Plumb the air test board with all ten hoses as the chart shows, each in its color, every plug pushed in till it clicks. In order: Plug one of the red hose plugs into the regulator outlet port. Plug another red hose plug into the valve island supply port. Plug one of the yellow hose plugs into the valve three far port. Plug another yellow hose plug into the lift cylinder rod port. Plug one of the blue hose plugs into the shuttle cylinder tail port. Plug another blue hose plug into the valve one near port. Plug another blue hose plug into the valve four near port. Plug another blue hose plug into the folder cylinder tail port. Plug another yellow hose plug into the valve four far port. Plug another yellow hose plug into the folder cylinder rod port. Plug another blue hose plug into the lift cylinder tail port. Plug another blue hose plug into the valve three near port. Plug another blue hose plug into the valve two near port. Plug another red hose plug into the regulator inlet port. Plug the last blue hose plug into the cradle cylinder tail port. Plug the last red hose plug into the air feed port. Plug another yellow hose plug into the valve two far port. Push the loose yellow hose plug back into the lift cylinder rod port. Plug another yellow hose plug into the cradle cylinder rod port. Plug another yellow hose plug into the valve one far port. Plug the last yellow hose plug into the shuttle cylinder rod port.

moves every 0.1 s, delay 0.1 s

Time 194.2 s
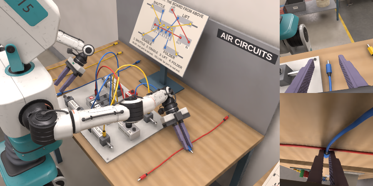C539 R560752455540563433586500551013e497680441 L392742550437563455442500582062e367668582

hold
hold
hold
R499486502502501500500
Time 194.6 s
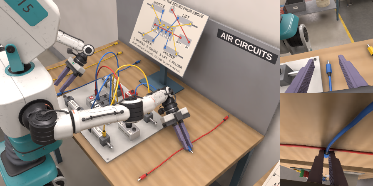C539 R560752455540563433586500551013e497680441 L392742550437563455442500582062e367668582

R498471505504503499500
R495462512508506497500
R491460520511509496500e503474500
R489460523513511496500e501474503
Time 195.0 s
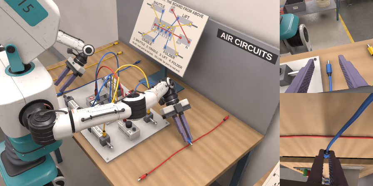C539 R559740459538567437589493545013e499673438 L392742550437563455442500582062e367668582

R489461524513511495500e499476503
R489461523513511495500e498477502
R488463523514511495500e498477501
R487464523514511496500
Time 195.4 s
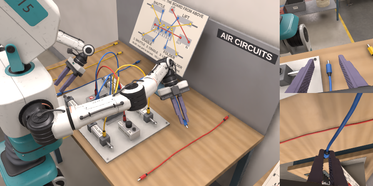C539 R554723469534577446594478527013e499662439 L392742550436563455443500582062e367668582

R486465522514511496500
R485467522514511495500
R485468522513511495500
R484469522513511495500
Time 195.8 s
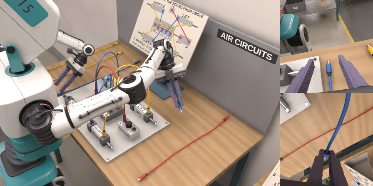C539 R547707479532585458594467505013e498653438 L392742550437563455442500582062e367668582

R483469522514511496500e495479500
R483470522514511496500e493476499
R482471522514511495500e494480499
R480473522514511495500e496486498
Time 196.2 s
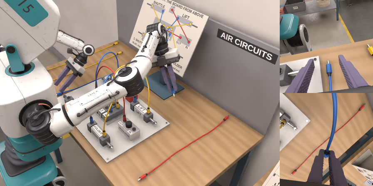C539 R540694489532590471591462482013e496645438 L392742550437563455442500582062e367668582

R479473521514511496500e494482498
R478474521514511496500e492479498
R476475521513511495500e492482498
R474477521513511495500e493486498
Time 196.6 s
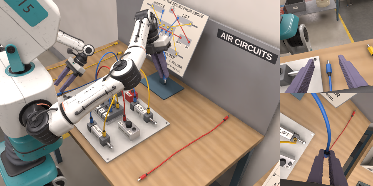C539 R530682499535592484582462459013e493637437 L392742550437563455442500582062e367668582

R473479521514511496500e494488498
R470481521514510496500e494489499
R467482521514510495500e493489501
R464484521514511495500e491489503
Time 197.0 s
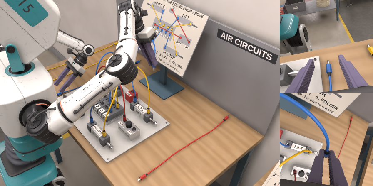C539 R518673508541591498571466438013e490631437 L392742550437563455442500582062e367668582

R462485519514511496500e490489505
R459487518514511496500e489488506
R456489516514511496500
R452491512513510496500
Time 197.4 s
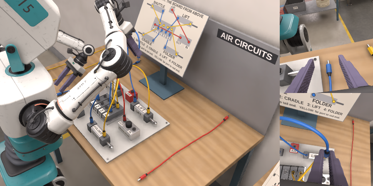C539 R500666517549587509557476421013e486625439 L392742550437563455442500582062e367668582

R450493508512510496500
R449498501511509497500
R450504495510508497500
R454513490509507497500
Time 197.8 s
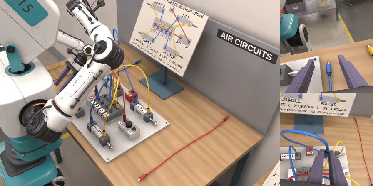C539 R478665519556581517544489411013e479621443 L392742550437563455442500582062e367668582

R458523486507506498500
R465532483506505499500
R473539482505504499500
R482545485503503500500e492498506
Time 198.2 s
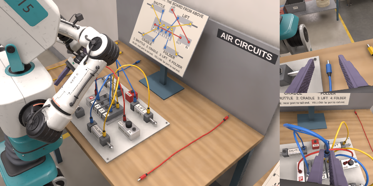C539 R461676512561576521536497407013e475619447 L392742550437563455442500582062e367668582

R489549489502503500500e489495506
R495551492e495505511
R500552495e502516515
R503552497500500501500e504520516
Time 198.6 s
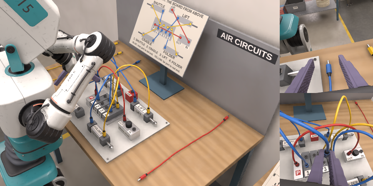C539 R457698508563575521533499406013e472620451 L392742550437563455442500582062e367668582

R504550498e504523517
R505544500e507527515
R507537502
R509532502
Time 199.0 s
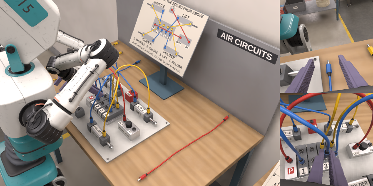C539 R459719507562575521533499406013e473630458 L392742550437563455442500582062e367668582

R509525503
R505514502
hold
hold
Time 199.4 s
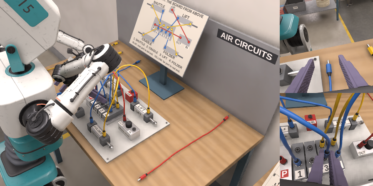C539 R462727508562575521533500406013e475637461 L392742550437563455442500582062e367668582

R500500500
hold
R500501500 L500502500500500501460
R500505501501500500500 L499509501499501503500
R501508502501501499500 L498515502498501504500
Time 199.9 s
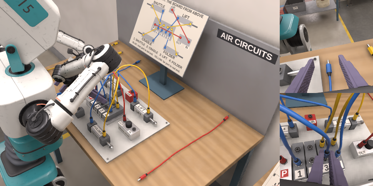C539 R462728508562575522533500406013e475637461 L392743550436562455443500582062e367668582

R501508501 L498516502
R500506500500500500500 L499515502499501501500
R500507500 L500514501
R500508500 L500513500
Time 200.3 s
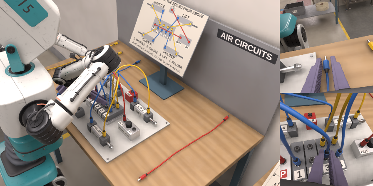C539 R462731509563575522532500405013e475639463 L391750551433558454444500583022e371673581

R500505500 L500508500
hold
hold
L500501500501499499478
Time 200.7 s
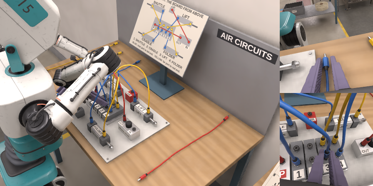C539 R462732509563574522532501405013e474640464 L391752551433558455444500583022e373674581

hold
R499502500 L500501500500500500500
L500501501
hold
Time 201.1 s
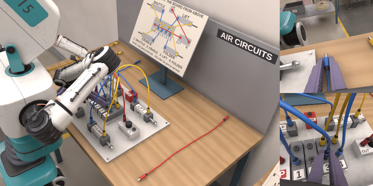C539 R462732509563574522532500405013e474641464 L392752551433558454444500583015e372674581

hold
R500508500499500502500
R500513500
R500515500499500503500
R500516500499499504500
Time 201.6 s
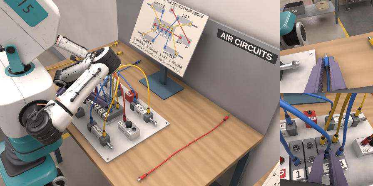C539 R462734509563575522532500405013e474642464 L392752551433558454444500583015e372674581

R500514500498499504500
hold
R499508500499500502500
R499505500e499498500
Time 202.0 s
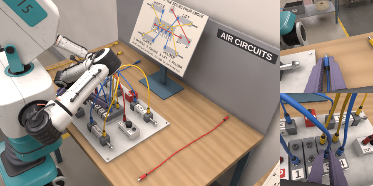C539 R463735509562575521532500405013e475643464 L391752551433559454444500583015e372674581

R499501500500499501500
R499499500500499500500
R499498500
R499498500500500500500
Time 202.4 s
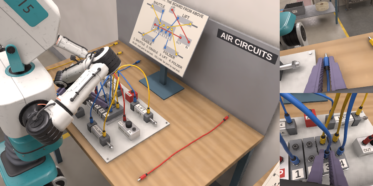C539 R463735509562575522533500405013e474641464 L391752551433558454444500583015e372674581

hold
hold
R499498500500500499510
hold
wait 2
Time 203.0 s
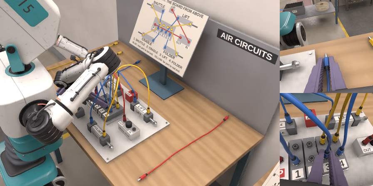C539 R463735509563575522533500405013e474641464 L391752551433558454444500583015e372674581

hold
R500501500
R496494498
R488483496
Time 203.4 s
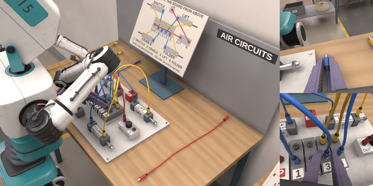C539 R462734509563575522533500405023e474641464 L391752551433558454444500583015e372674581

R485469495
R487457496
R491450498500500501500
R494449500e499473482
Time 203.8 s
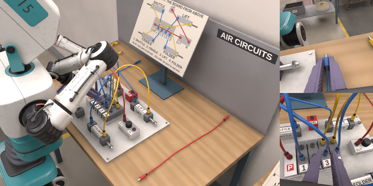C539 R456719507563575522533501406023e473635462 L391752551433558454444500583015e372674581

R496448501
R497447502499501500500
R498460502
R499482501499500500500e505503499
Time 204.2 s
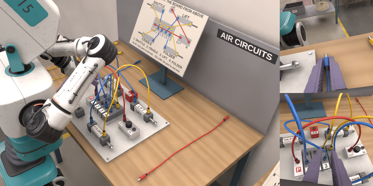C539 R454696507562576521532500405023e473624454 L391752551433558454444500583015e372674581

Re510516506
R502496501500500501504
R503477500498499504500
R504459498495498508500
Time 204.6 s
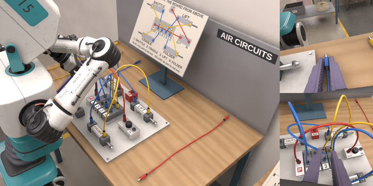C539 R455692507560577521533500406023e475626453 L391752551433558454444500583015e372674581

R508453496493498512500e511489475
R512456493492497513500e507482468
R517465487492496514500e506479462
R522474480491497515500e507482459
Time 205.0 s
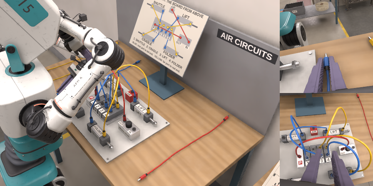C539 R459672505544588514538496407027e479621442 L391752551433558454444500583015e372674581

R527486474491497516500e510488457
R531495469491497515500e516500460
R533504465492497514500e521512464
R534511464492497514500e519514465
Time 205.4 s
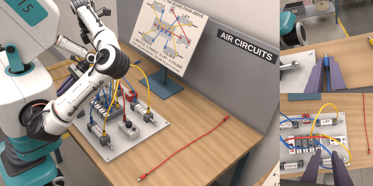C539 R471667492522598504543494410027e484616424 L391752551433558454444500583015e372674581

R533516464492497513500e518517468
R531520464492497511500e517519471
R530524464493498511500e512516471
R528525464493498511500e510517473
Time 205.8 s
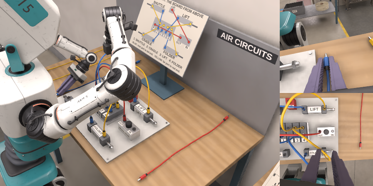C539 R485675476502600494549494413027e493624409 L391752551433558454444500583015e372674581

R527526464493498510500e511521477
R526528465493498510500e510521479
R524531465494498510500e506516480
R522532465494497510500e505516482
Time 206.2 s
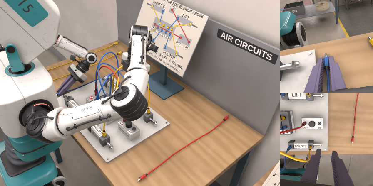C539 R497687460485598484552494415027e497632398 L391752551433558454444500583015e372674581

R520532466494497509500e506519486
R519534466493498509500e506521488
R517536466493498510500e506522491
R514537467494497511500e505521492
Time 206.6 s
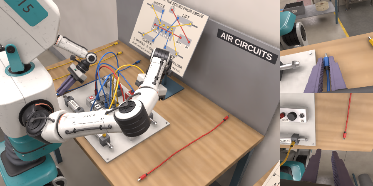C539 R505702444471592475556495418027e500641391 L391752551433558454444500583015e372674581

R510538467494497510500
R507539467493497510535
R503540468493497511500
R499541470493498512500
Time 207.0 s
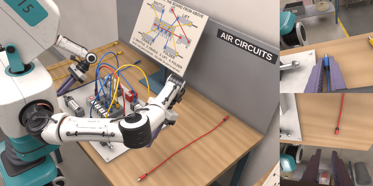C539 R509719430457583465561498421027e502651388 L391752551433558454444500583015e372674581

R497541473493498511500
R496539477494497509500e504519507
R497536486497498505500e504515509
R499531495499499502500
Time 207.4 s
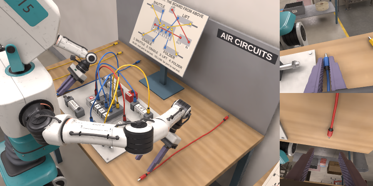C539 R508736418446571456564500423062e504661390 L391752551433558454444500583015e372674581

R500518499
R500505500500500499500
hold
hold
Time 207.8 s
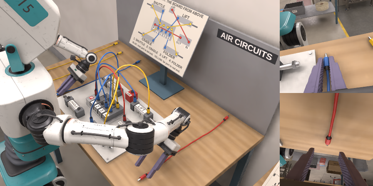C539 R507743418445571455564500423062e505664392 L391752551433558454444500583015e372674581

L502486499502500498500
L505470498504500495500
L510463494507499491500
R500500500 L513464491509499488500e479472502
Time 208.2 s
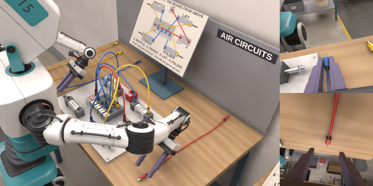C539 R507743418446571455564500423062e505664392 L393744550436564457444499583015e369670581

L516467489510499486500
L518469488510499486500
L519472486510499486500
L520474484511499485500
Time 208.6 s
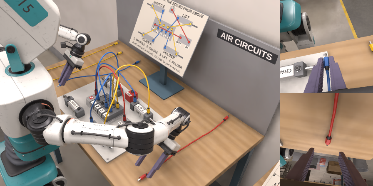C539 R507743418445571455564500423062e505664392 L400730545453583469442498582015e361659582

L521476483511499485500
L523479482510499485500
L524482481510500485500
L525484481511500485500e509479495
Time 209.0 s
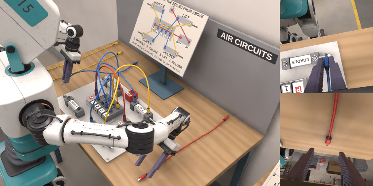C539 R507743418445571455564500423062e505664392 L410720537474595484441498581015e359652581

L526486480511499485500
L527488480510499485500
L528491481510499485500
L529494481511499485500
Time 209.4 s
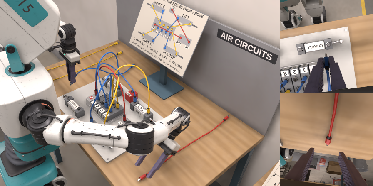C539 R508743418446571455564500423062e505664392 L422714529497600500440498580015e366643578

L530497481511500485500
L531500482511500484500e531480483
L532503485511499484500
L532506486511499485500
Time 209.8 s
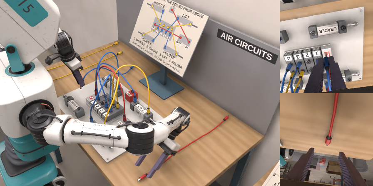C539 R508743418446571455564500423062e505664392 L435713521520596518438498579015e379634571

L533509487511500485500
L533512489511500485500
L530517492509500486500
L527522496507500489500
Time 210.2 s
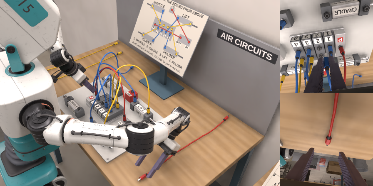C539 R508743418446571455564500423062e505664392 L449717515540585533437499578015e398630560

L519525502504500494500e524513486
L511525506502500498500
L505516505
hold
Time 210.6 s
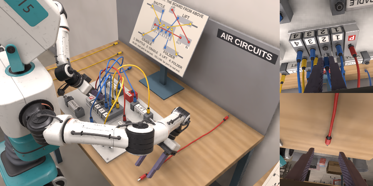C539 R508743418446571455564500423062e505664392 L457728516546580538437499578015e409635553

hold
hold
hold
hold
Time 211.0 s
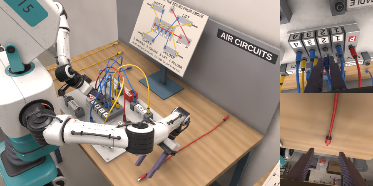C539 R508743418446571455564500423062e505664392 L457728516546580538437500578015e409636553

R500501500500500500465
R501509500 L499504500
R502516500 L499508500
R501517500 L499508500500500499500
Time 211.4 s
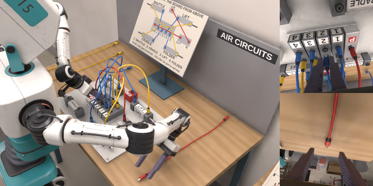C539 R508745418445571455564500423054e505665393 L456729516546580538437499578015e409637553

R501515500 L500506500
R500513500 L500507500
R500511500 L500508500
R500507500 L500506500
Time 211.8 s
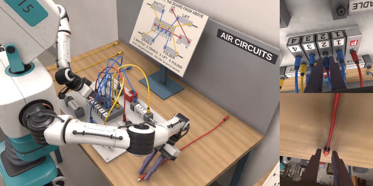C539 R508752418445571455564500423027e505668395 L457732516547580538437500578015e411639553

hold
hold
R501501500500500500473
hold
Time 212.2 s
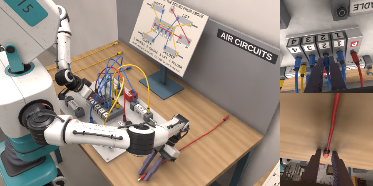C539 R508753418445571455564500423027e505669395 L456733516548579538437500578015e412640553

hold
hold
hold
hold
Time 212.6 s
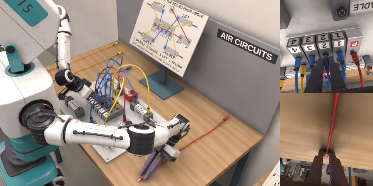C539 R508753418445571455564500423015e505669395 L457733516548579538437500578015e412640553

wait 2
L500508501499500502500
L500513501
L500514501498500503500
L500516501
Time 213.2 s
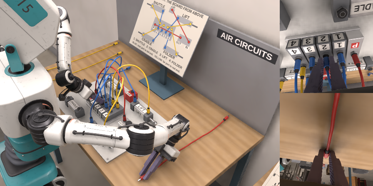C539 R508753418446571455564500423015e505669395 L457734516547580538437500578015e412641553

L500514501497500503500e500504502
L500511501
L500508501498500502500
L499505501499500501500
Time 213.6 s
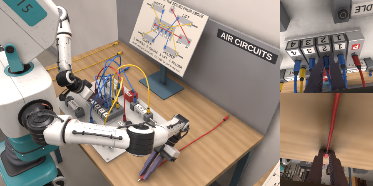C539 R508753418446571455564500423015e505669395 L457735516547580537437500578015e412641553

L499502500500500501500
L499499500501499500500
hold
hold
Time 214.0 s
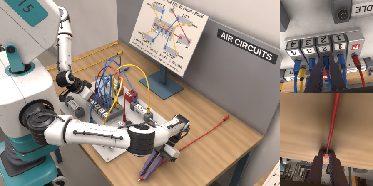C539 R508753418445570455564500423015e505669395 L457735516547580538437500578015e413641552

L500498500500500501500
R500496502501499499500 L500498500500500501510
R500485504503498499500 L499498500500500500509
R499477508507496499500e498483490
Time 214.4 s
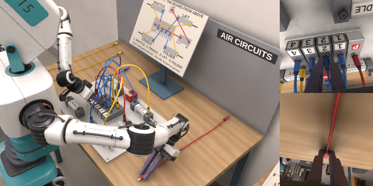C539 R508751418446571455565501424015e505669395 L457735516546580538437500578015e412641553

R498481512511493498500e497483487
R497488515514491498500
R497492517515491498500 L500500500
R498493517515491498500 L498496498
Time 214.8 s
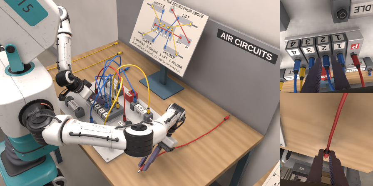C539 R507744424453580463573511433015e504662389 L456735516547580538437500578024e412641553

R498493516516490497500 L492484493
R498493515516490497500 L484472491499500502500
R498493515515491498500 L476464495496500506500
R499493516515491498500 L471463502493500510500
